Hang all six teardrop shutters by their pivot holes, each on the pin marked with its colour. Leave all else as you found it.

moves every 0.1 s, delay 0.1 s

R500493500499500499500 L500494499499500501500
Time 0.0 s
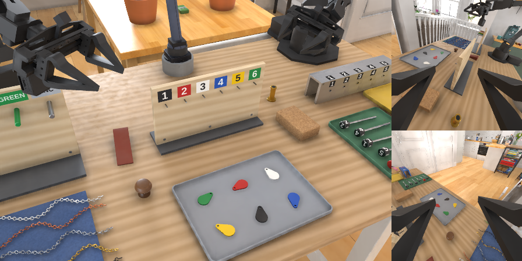C541 R466569362583539460460493409066 L555592439429528435431485570066

R505497499499498500500
R512502498500496502500
R523509497500492504500 L500494498
R533513498500488506500
R542517499500484507500
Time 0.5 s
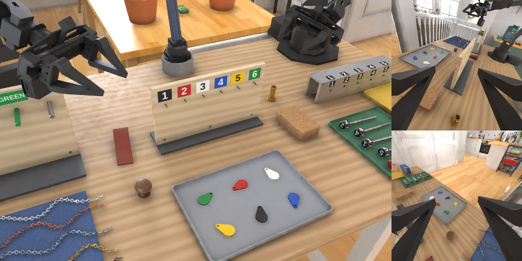C541 R468572361583542463463493407066 L555592439429528436431485570066

R547521500500481508500
R550524500500480509500
R551527500500479509469
R550529501501479509500
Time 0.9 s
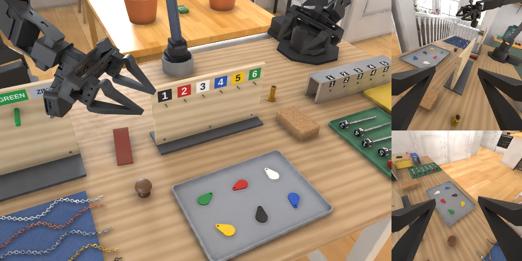C541 R481580361584551480481491402066 L555592439429528436431485570066

R549531501500479509500
R549533500500479509500
R551535500500478509500
R550537502500478509500
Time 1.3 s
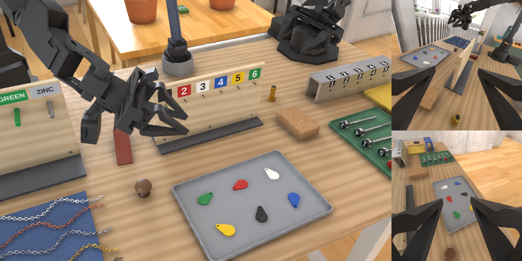C541 R496593361580560499505493400038 L555592439429528436431485570066

R549539506500478508500
R547541510500479508500
R545542515500479508500
R539540516499480507500
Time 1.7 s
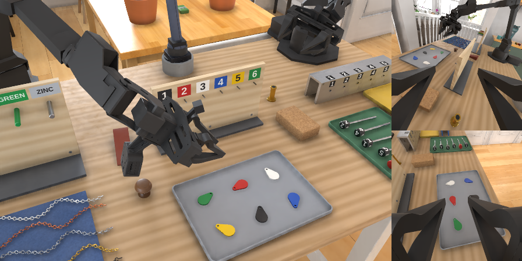C541 R510606362572568516526496403035 L555592439429528436431485570066

R532535516499482506500
R525528513499485504500
R519520509499488503500
R514512505499491502500
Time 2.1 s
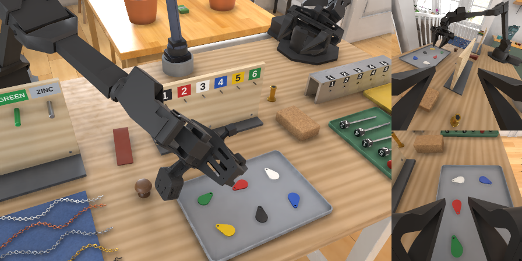C541 R521621367560574531546500411035 L555592439429528436431485570066

R510504503
R507498502
hold
R505491500499499498500
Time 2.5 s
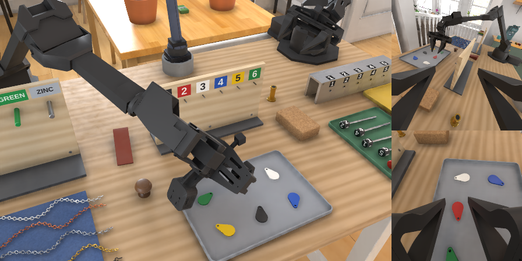C541 R524628369554576536554502416035 L555592439429528436431485570066

hold
hold
R504492499
R502501500499500499500
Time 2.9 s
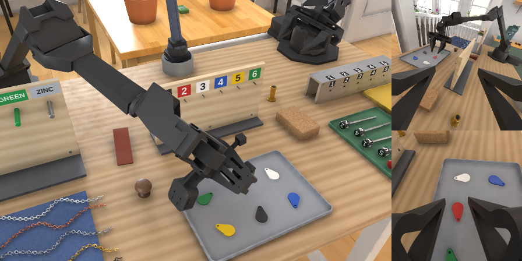C541 R525628370553576537554502416035 L555592439429528436431485570066

R501510500499501499500
R501516499
R501517499499501499500
R502512499499501499500
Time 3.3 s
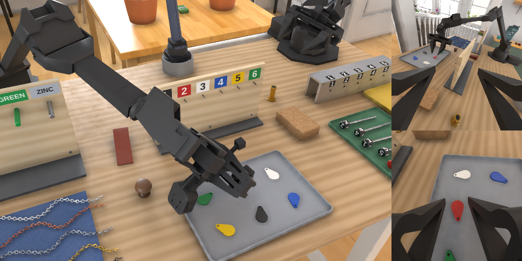C541 R524632369553577536554502416035 L555592439429528436431485570066

R503507499
R503503500
R503500501
R502499501499500499500
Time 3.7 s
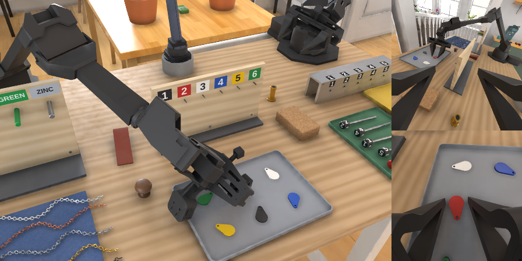C541 R524637369553577535553502415035 L555592439429528436431485570066

hold
hold
R502499502499500500495
hold
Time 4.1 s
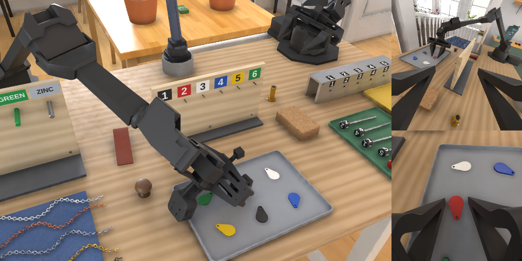C541 R524637369554577535553502415035 L555592439429528436431485570066

hold
R501499501499499499495
hold
R501499501499499500495
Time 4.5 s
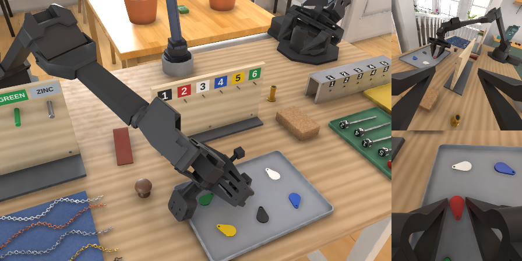C541 R525637369554576535552502415026 L555592439429528436431485570066

hold
R501499501499499500495
hold
hold
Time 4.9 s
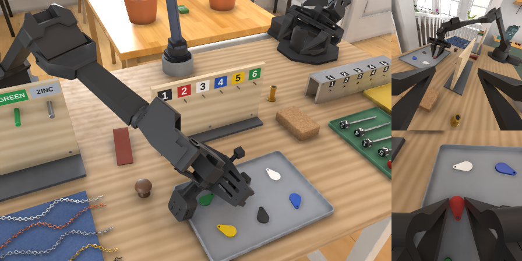C541 R525637369554576535553502415023 L555592439429528436431485570066

hold
hold
R502484501500501499500
R502471501502503498500
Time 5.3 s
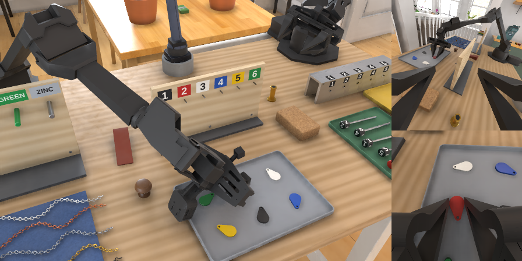C541 R525637369554576535553502415023 L555592439429528436431485570066

R499464504506505499500
R496460507510506501500
R494457510513507502500
R491460513516508505500
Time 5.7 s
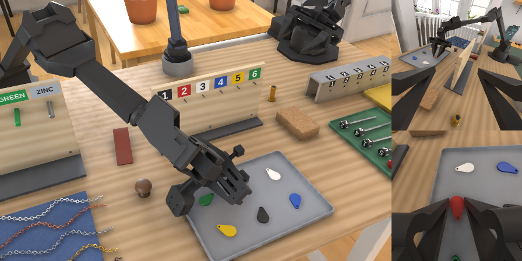C541 R524634371553576538549510413023 L555592439429528436431485570066

R490463515517509507500
R489465518517509508500
R489467520517508508500
R489468521517507508500
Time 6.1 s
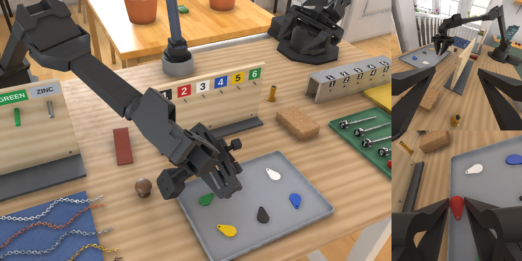C541 R520630376549573548537532413023 L555592439429528436431485570066

R489468522517507509500
R489468521517507509500
R489467521517507510500
R490466520517507510500
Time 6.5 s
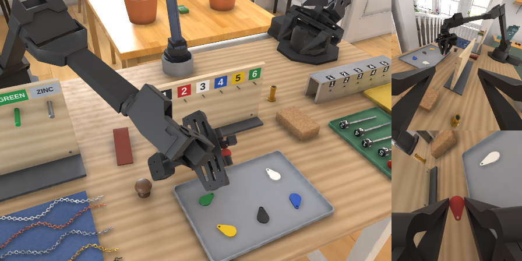C541 R515627383544568558523554419023 L555592439429528436431485570066

R490466518516508510500
R490466516516508510500
R490466515516508510500
R489466515517507511500
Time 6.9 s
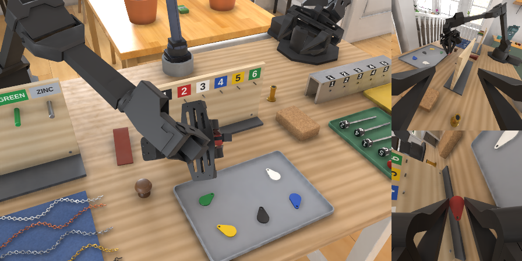C541 R511622389539562568506572431023 L555592439429528436431485570066

R489465514517507511500
R489465514516507511500
R489465513516507511500
R490466512516507511500
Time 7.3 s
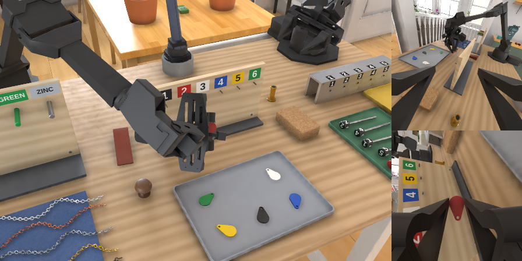C541 R507618394536554576488584447023 L555592439429528436431485570066

R490468511517507511500
R490471510517506511500
R491479510516505511500
R493487509515505510500
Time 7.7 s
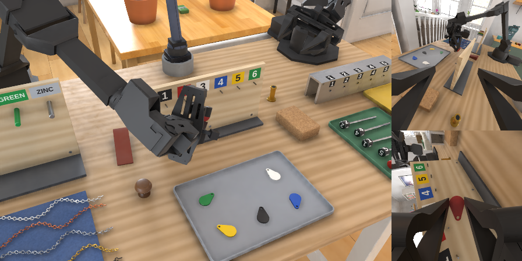C541 R504613398534544583470589466023 L555592439429528436431485570066

R495491507512504508500
R496493505510503506500
R497494503507502504500
R498495502505501502500
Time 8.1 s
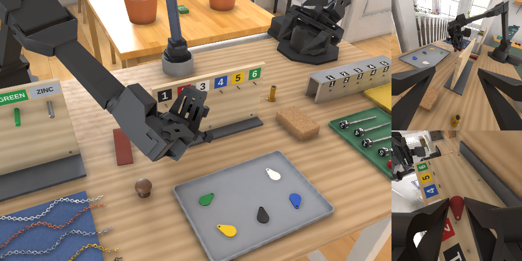C541 R502612401533535588458589480023 L555592439429528436431485570066

hold
hold
hold
R499494501
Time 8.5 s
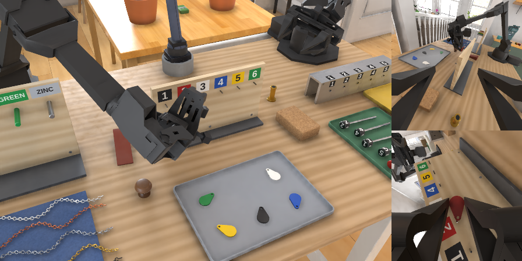C541 R501612401533533589456588483023 L555592439429528436431485570066

R498491504501501498500
R496484510500501496500
R496479512499501494500
R498475510
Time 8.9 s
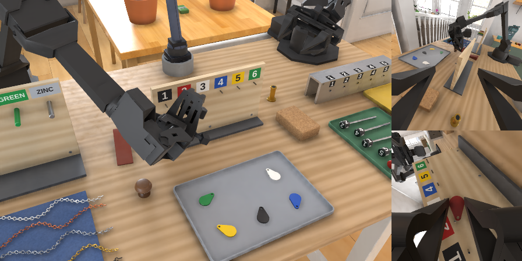C541 R501613402532532589455588485023 L555592439429528436431485570066

hold
R502482503498500496500
hold
hold
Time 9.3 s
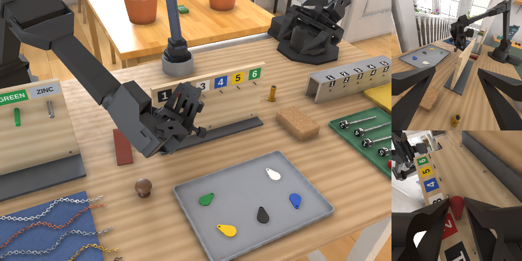C541 R499611405533531589457589485023 L555592439429528436431485570066

hold
hold
hold
hold
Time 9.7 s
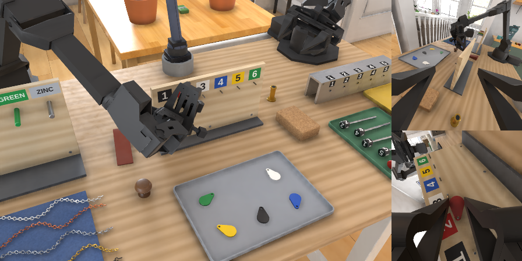C541 R499611405533531589457589485023 L555592439429528436431485570066

R501485502
R500486504499501496500
hold
R500485504
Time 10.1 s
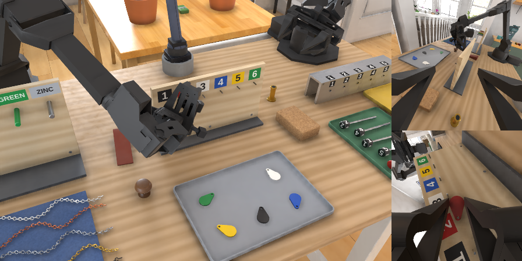C541 R499611405534531589457589485023 L555592439429528436431485570066

hold
hold
R502485501
R502485502
